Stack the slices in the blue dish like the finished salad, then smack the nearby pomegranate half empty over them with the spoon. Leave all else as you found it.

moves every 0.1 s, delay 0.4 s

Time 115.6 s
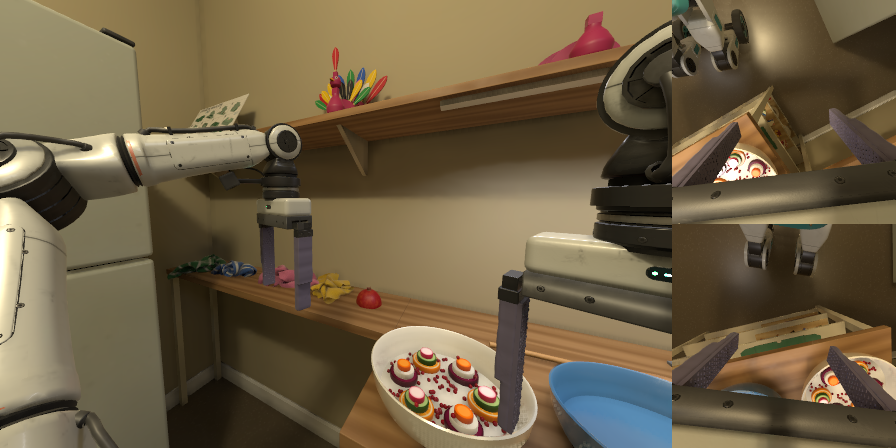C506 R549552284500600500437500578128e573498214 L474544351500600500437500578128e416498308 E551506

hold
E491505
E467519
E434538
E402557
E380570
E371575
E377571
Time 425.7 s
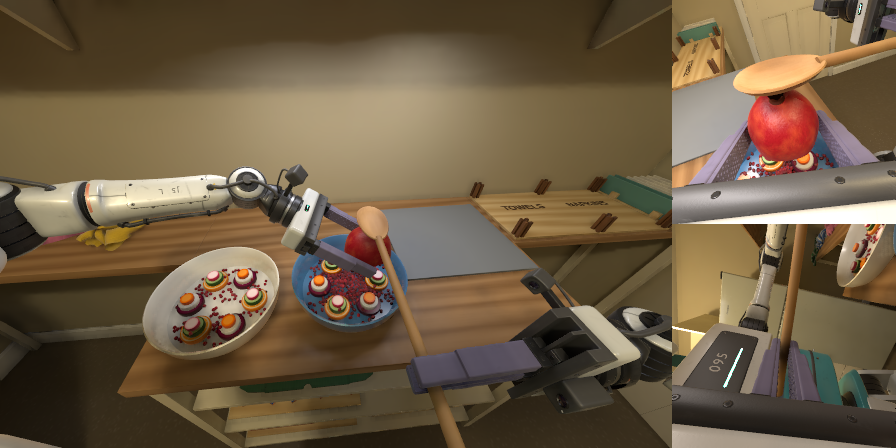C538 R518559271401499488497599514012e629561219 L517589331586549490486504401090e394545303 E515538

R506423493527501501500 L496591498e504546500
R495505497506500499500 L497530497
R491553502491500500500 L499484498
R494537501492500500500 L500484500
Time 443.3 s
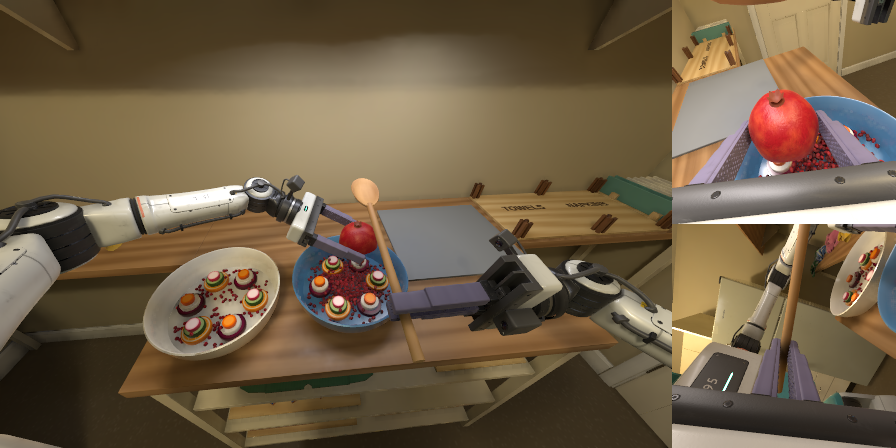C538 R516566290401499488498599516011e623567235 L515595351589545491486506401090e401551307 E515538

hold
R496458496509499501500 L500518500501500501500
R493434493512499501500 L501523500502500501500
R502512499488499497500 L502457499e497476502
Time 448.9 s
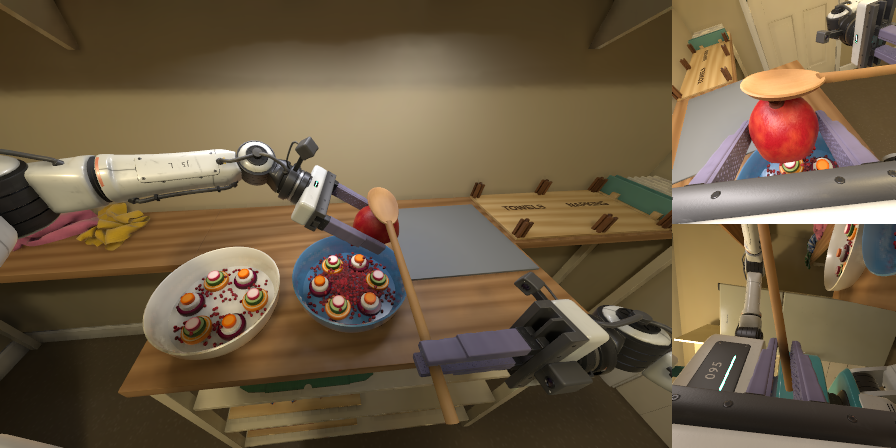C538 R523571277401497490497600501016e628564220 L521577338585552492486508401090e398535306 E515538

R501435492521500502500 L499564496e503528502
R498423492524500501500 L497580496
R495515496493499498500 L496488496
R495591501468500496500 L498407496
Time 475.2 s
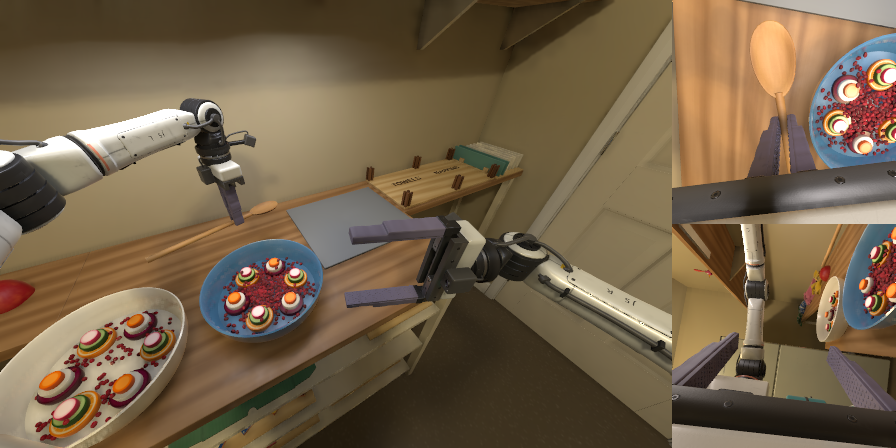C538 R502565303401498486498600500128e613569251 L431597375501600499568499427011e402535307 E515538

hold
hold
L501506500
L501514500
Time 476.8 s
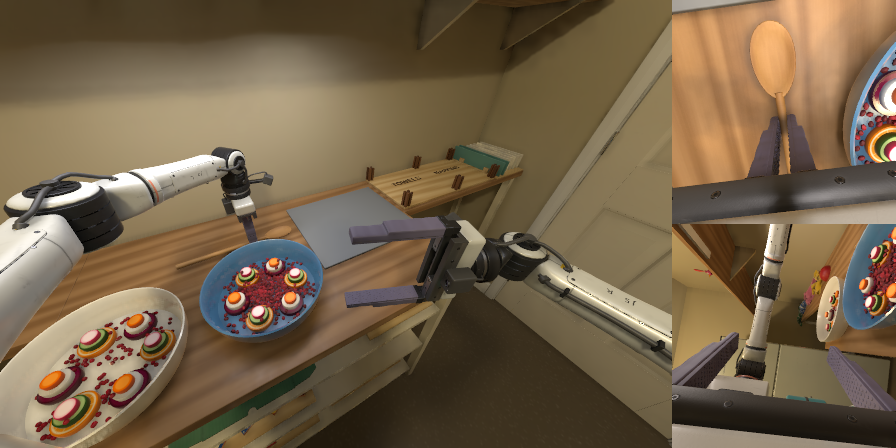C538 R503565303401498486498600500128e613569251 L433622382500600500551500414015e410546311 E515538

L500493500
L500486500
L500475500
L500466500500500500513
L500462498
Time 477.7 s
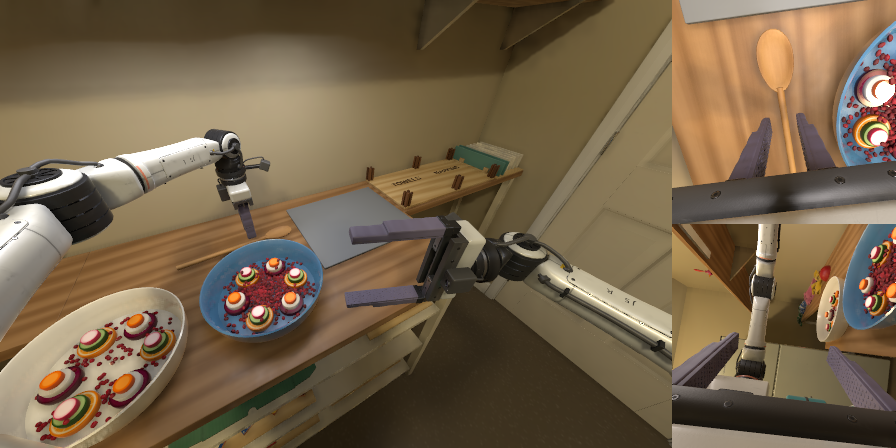C538 R503565303401498486498600500128e613569251 L433610382500600500551500414038e408541311 E515538

L501467464499500500517
L502469463
L502471465
L502477473
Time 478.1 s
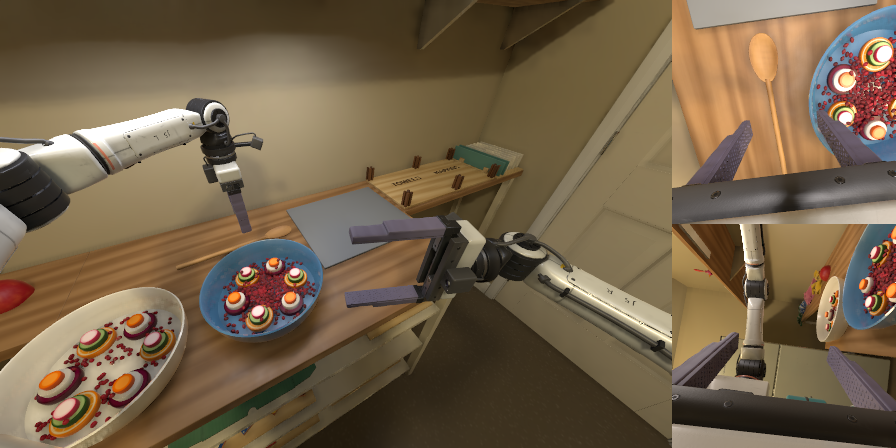C538 R503564303401498486498600500128e613569251 L433593373500600500551500414095e401533307 E515538

L501485482
L500493491
hold
hold
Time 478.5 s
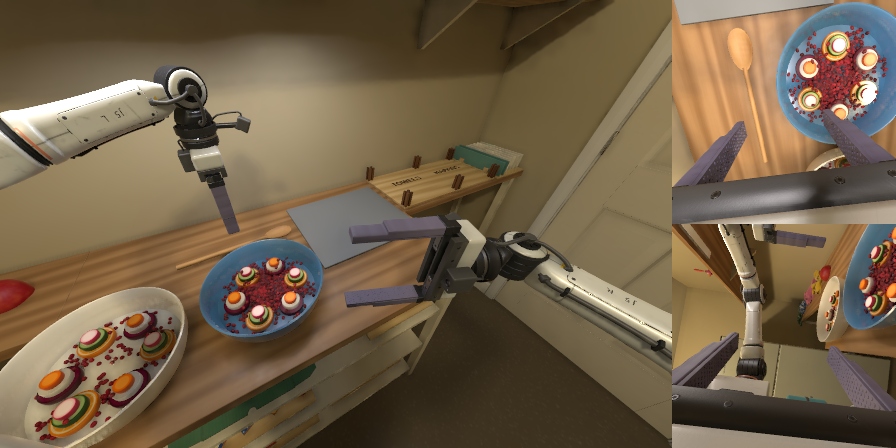C538 R503564303401498486498600500128e613569252 L434580358500600501551501414110e391529299 E515538

hold
hold
hold
hold
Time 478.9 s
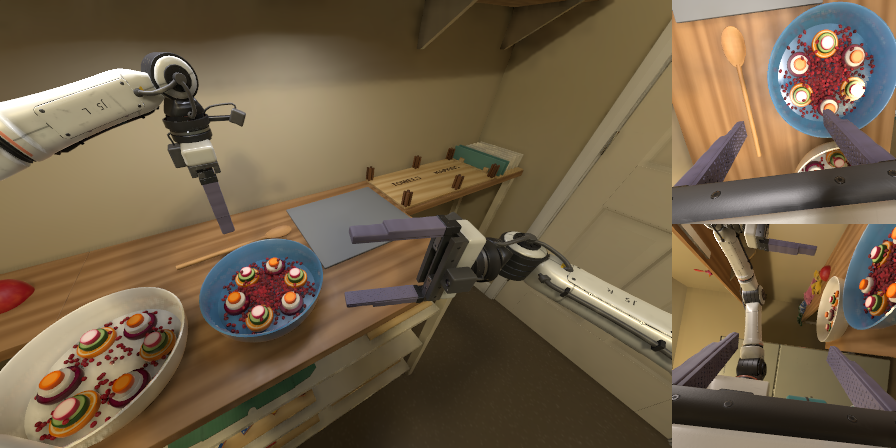C538 R503564303401498486498600500128e613569252 L434577354500600500551500414110e389528297 E515538

hold
hold
hold
hold
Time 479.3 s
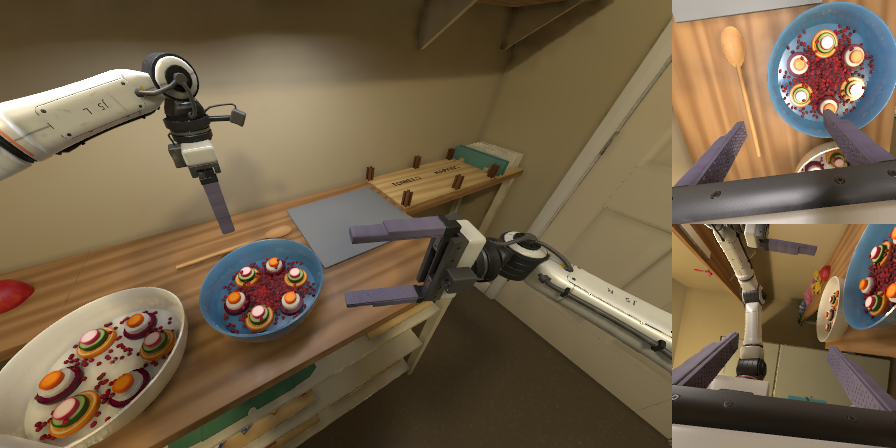C538 R503564303401498486498600500128e613569252 L434577354500600500551500414110e389528297 E515538

hold
hold
hold
hold
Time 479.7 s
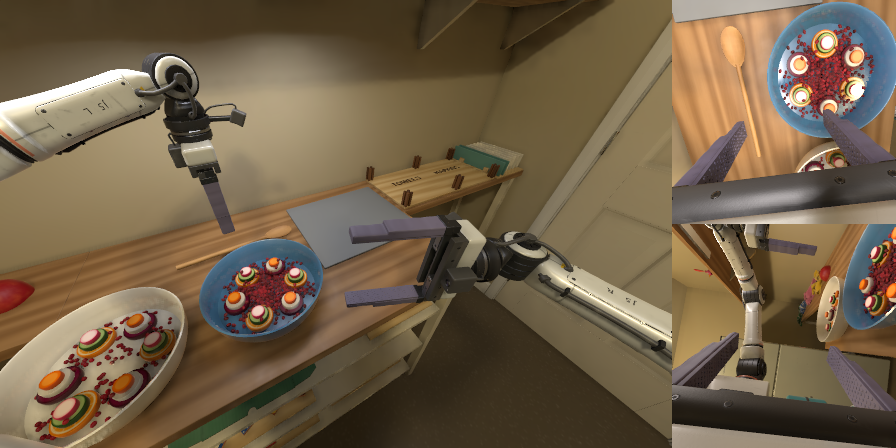C538 R503564303401498486498600500128e613569252 L434577354500600500551500414110e389528297 E515538

done
